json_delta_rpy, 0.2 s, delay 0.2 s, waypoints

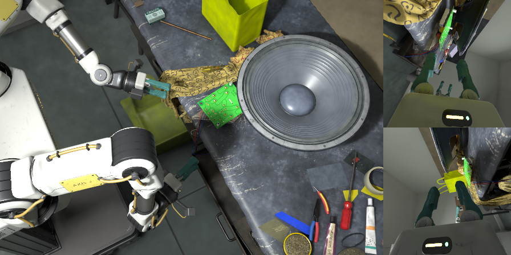R 456 -234 122, 94 34 0, 0 0 -100, 32. L 493 27 94, 78 -57 -26, 21 -15 97, 40. Camera 301 -548 1189, 18 36 -92, 89 -46 -1

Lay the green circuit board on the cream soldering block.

{"done": true}
